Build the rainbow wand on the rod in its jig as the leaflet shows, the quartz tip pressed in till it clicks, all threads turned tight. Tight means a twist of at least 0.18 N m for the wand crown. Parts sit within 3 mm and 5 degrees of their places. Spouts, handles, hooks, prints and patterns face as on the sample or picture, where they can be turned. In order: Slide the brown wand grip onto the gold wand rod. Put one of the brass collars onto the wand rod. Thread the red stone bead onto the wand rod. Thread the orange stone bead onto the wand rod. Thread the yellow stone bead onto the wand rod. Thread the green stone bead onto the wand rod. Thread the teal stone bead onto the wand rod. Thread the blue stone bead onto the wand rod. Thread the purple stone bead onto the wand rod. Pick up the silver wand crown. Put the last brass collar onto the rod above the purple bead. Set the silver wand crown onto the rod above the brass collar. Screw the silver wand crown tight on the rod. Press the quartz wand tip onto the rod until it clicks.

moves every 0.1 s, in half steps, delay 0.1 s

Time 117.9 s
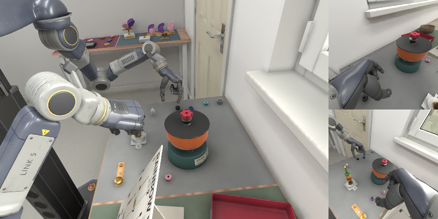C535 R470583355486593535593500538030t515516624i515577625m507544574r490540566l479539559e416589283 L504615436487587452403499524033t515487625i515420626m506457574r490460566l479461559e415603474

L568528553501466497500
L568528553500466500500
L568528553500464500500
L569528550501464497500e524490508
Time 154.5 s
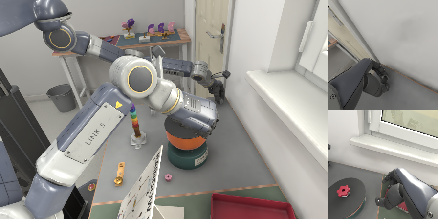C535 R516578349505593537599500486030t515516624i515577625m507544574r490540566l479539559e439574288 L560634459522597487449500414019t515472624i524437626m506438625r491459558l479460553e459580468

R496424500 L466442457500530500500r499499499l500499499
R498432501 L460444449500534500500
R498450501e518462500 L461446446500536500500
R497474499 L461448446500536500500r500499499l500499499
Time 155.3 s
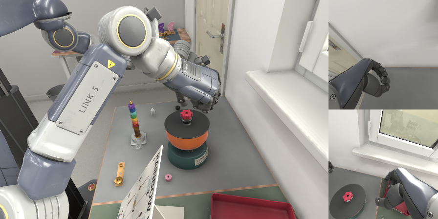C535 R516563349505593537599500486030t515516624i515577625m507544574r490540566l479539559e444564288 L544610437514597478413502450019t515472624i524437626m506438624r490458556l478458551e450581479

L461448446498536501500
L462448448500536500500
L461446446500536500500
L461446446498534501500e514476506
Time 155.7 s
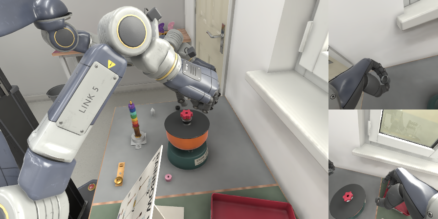C535 R516563349505593537599500486030t515516624i515577625m507544574r490540566l479539559e444564288 L536599425507597475403501476019t515472624i524437626m506438624r490458556l478458551e451578481

L462446445498534501500e518472504
L463448447501536502500
L463448447500536500500
L468454456498530501500
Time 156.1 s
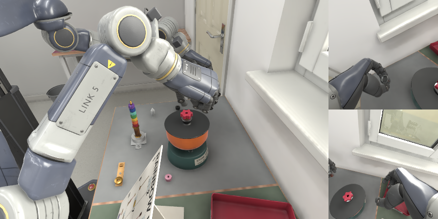C535 R516563349505593537599500486030t515516624i515577625m507544574r490540566l479539559e444564288 L528588413500597474400501503019t515472624i524437626m506438624r490458556l478458551e455572482

L473466466498522501500
L485480481500512500500
hold
L498498501
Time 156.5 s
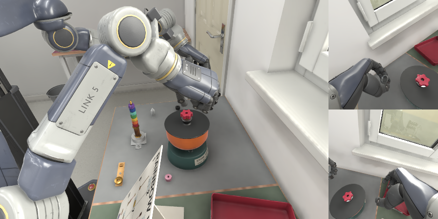C535 R516563349505593537599500486030t515516624i515577625m507544574r490540566l479539559e444564288 L524583408497597475401500513019t515472624i524437626m506438624r490458556l478458551e457570481

hold
hold
B493502500
B481506500
B468511501
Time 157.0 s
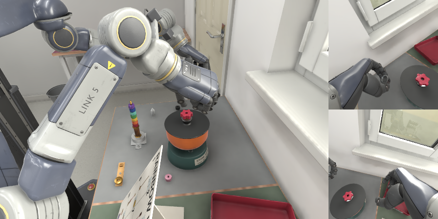C535 R514564350504593537599501486030t515516624i515577625m507544574r490540566l479539559e441564289 L522584409496597475401500513019t515472624i524437626m506438624r490458556l478458551e453570483

Lt501484495m499504499r500499500 B458515501
B449517501
B444519501
B443519502
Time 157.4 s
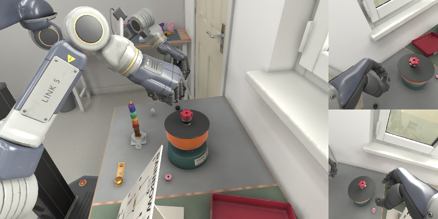C535 R492563361505593537599500487030t515516624i515577625m507544574r490540566l479539559e421564300 L500583421497597474401500513019t515471624i524437626m505437625r490457556l478458551e433570493

B445519502
B449517501
B457514501
B467511501
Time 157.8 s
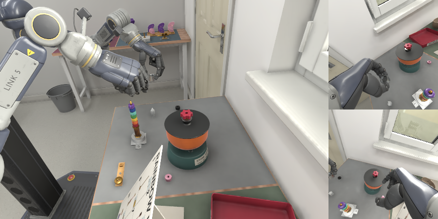C535 R471563373505593537599500487030t515516624i515577625m507544574r490540566l479539559e400564311 L479583433497597474401501512019t515471624i524436626m505437625r490457556l478458551e411570504

B479507500
hold
hold
Lm500506498
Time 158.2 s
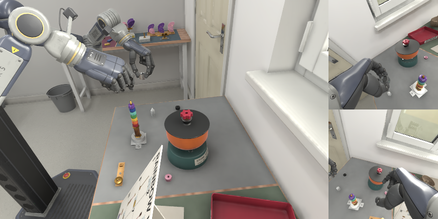C535 R466563375505593537599500487030t515516624i515577625m507544574r490540566l479539559e395564313 L474583435497597474401500512019t515471624i524436626m505437625r490457556l478458551e406570506

hold
hold
hold
hold
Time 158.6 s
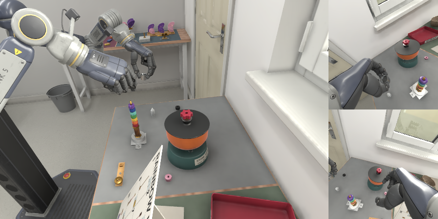C535 R466563375505593537599500487030t515516624i515577625m507544574r490540566l479539559e396564313 L474583434497597474401500512019t515471624i524437626m505437625r490457556l478458551e406570506

hold
hold
hold
hold
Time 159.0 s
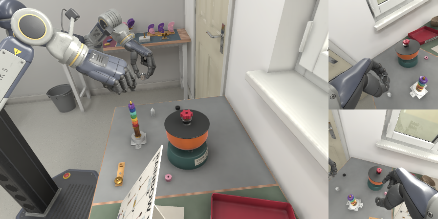C535 R466563375505593537599500487030t515516624i515577625m507544574r490540566l479539559e395564313 L475583434497597474401500512019t515471624i524437626m505437625r490457556l478458551e406570506

Rt500497501i500505501
Rt500489501i500514501
Rt500479500i500523500
Rt500478499i500522498
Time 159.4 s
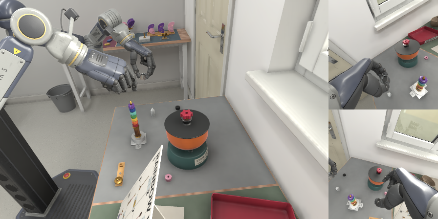C535 R466563375505593537599500487046t515506625i515591627m507544574r490540566l479539559e395564313 L474583434497597474401500512019t515471624i524437626m505437625r490457556l478458551e406570506

Rt500482497i500515497
Rt500490498
hold
hold
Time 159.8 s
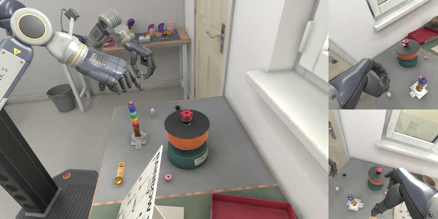C535 R466563375505593537599500487071t515488623i515603624m507544574r490540566l479539559e395564313 L474583434497597474401500512019t515471624i524437626m505437625r490457556l478458551e406570506

R490528489500504500500t500506501i500496501
R483560480500510500500t500511501i500488501
R477582474500512500500t500514501i500488500
R475592470500514500500t500512498e441568490
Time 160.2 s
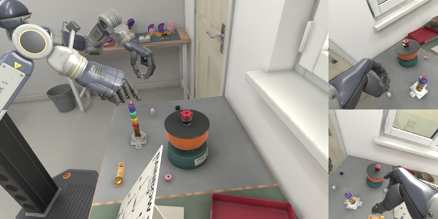C535 R464575371507593537598500481055t515498624i515592626m507544574r490540566l479539559e389573312 L474583434497597474401500512019t515471624i524437626m505437625r490457556l478458551e406570506

R473598469500514500500t500511492i500492490e433570492
R473598469500514500500t501513483i501488482e428570501
R473600469500514500500t501510485e426568509
R473600469500516500500t500504491i500498492e422564516
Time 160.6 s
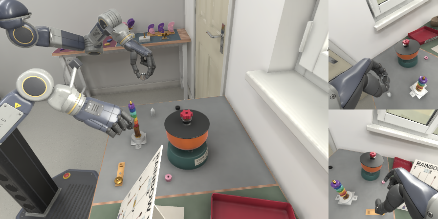C535 R458597364511593536596500471032t517514611i516578610m507544574r490540566l479539559e373589311 L474583434497597474401500512019t515471624i524437626m505437625r490457556l478458551e406570506

R473600469500516500500t499500499i500501501e420560524
R474598468499514498500t499504499i500497500m500500499r500500499l500500499e420556533
R474598468498514501500t499501500i500498499m499500500r500501500l501500500e421552539
R474594471498514501500t500505499i500495498m500500499r500500499l500500499e428544544
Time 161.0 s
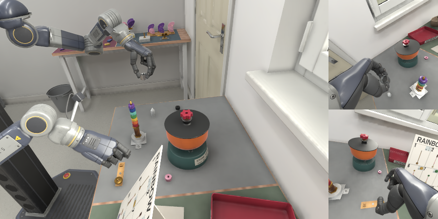C535 R453619357515593534592500460029t515517608i516577609m506544573r490540565l479539559e355602318 L474583434497597474401500512019t515471624i524437626m505437625r490457556l478458551e406570506

R478580475500512500500t501506499i501494498m500500497r500500497l501500497e439534543
R483562480500510500500t501499499i500501499m500500501r500500501l500500501e456524537
R490534489
Rr500500502l500500502
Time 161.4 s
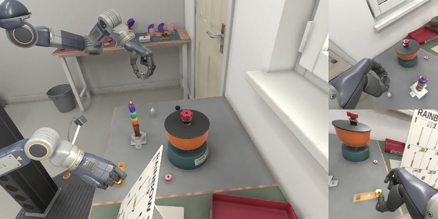C535 R450632353518593533589500454027t516518607i516576607m506544573r490540565l479539559e344607326 L474583434497597474401500512019t515471624i524437626m505437625r490457556l478458551e406570506

R497500499
hold
R498500501t500502499i500497500
R499514503t499501500i500498500
R500530504t500505499i501494499m500500498r500500498l500501499
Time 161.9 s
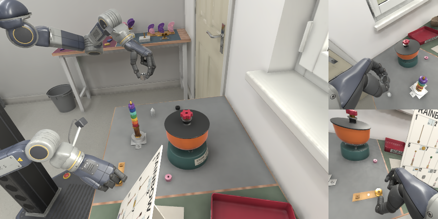C535 R450634353517593533589500454027t516517607i516575607m506544574r490540566l479539559e344608327 L474583434497597474401500512019t515471624i524437626m505437625r490457556l478458551e406570506

R501534506t500502500i500499500m500499500r499500500l501500500
R500530504t501505499i501497499m500500499r500500499l500500499
R499524503t501500500i500501501m500500501r500500501l500500501
R499518503
